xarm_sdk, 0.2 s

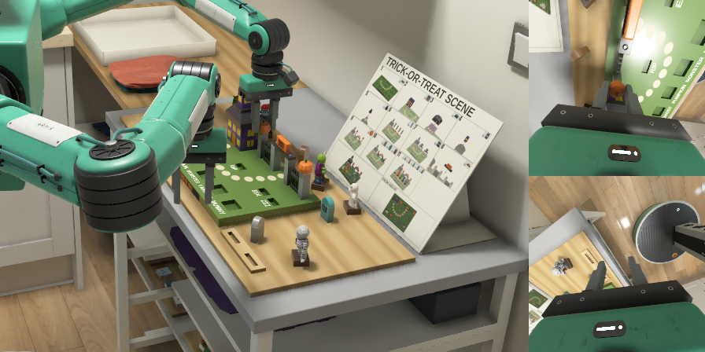R 418 -231 981, 1 0 -100, -100 7 -1, 42. L 618 218 911, 0 0 -100, -97 -26 0, 29. Base. Camera 294 -1576 1709, 16 88 -45, 99 -16 5
right.set_servo_cartesian([417.9, -231.4, 981.3, -179.7, 0.2, -94.2])
right.set_gripper_position(327)
left.set_servo_cartesian([617.9, 218.1, 911.3, -180.0, -0.1, -74.8])
left.set_gripper_position(227)
base.move(0.0, 0.0, 0.0)

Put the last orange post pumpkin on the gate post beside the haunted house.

right.set_servo_cartesian([418.0, -231.4, 981.2, -179.7, 0.3, -94.2])
left.set_servo_cartesian([617.6, 217.4, 909.4, -179.9, -0.2, -74.8])
left.set_gripper_position(304)
base.move(0.2, 0.0, 0.0)
